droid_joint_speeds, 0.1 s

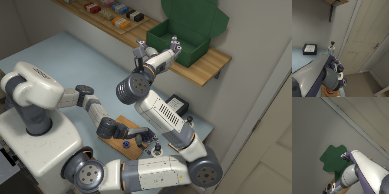R joints 100 46 -34 128 -126 93 -37, 449 -137 716, 63 78 0, 78 -63 -2, 96, tips 15 -12 123, 21 106 124, 4 106 125, -13 107 122, -28 104 102. L joints 56 6 -84 122 7 -77 125, 370 -219 240, 2 -80 -60, -100 0 -3, 22, tips 15 -21 124, 19 -73 126, 6 -43 74, -10 -40 66, -21 -39 59. Torso joints 794. Camera -70 -534 1160, 52 43 -74, 67 -74 3

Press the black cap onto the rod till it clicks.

[0.00, 0.00, 0.00, 0.00, 0.00, 0.00, 0.00, 0.00, 0.000, 0.000, 0.000, 0.000, 0.000, 0.000, 0.000, 0.000, 0.000, 0.000, 0.000, 0.000, 0.000, 0.000, 0.000, 0.15, -0.07, 0.21, 0.23, -0.08, -0.15, -0.07, 0.76, 0.000, 0.000, 0.000, 0.000, 0.000, 0.000, 0.000, 0.000, 0.000, 0.000, 0.000, 0.000, 0.000, 0.000, 0.000, 0.000]
